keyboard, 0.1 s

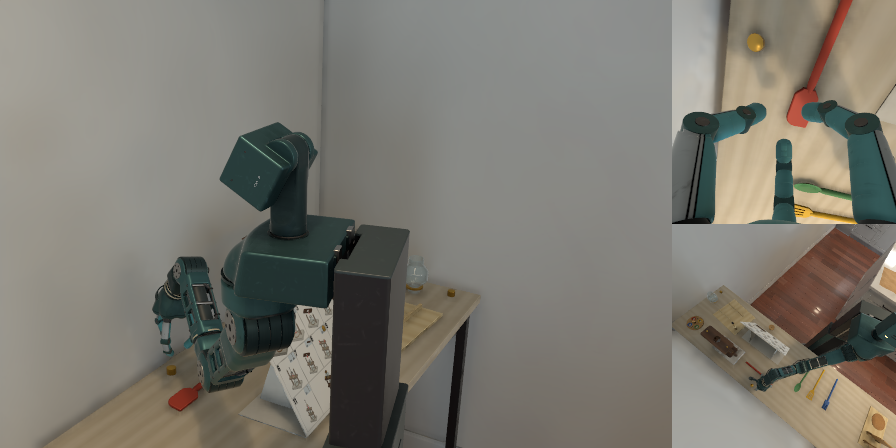R -373 957 1661, -2 100 4, 76 4 -65, 42, tips 0 -29 152, 25 15 153, -26 15 153. Base. Camera 1094, 1 35 94, 100 -3 0

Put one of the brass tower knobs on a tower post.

> a9 f8 w14 i3 e1 j1 x1
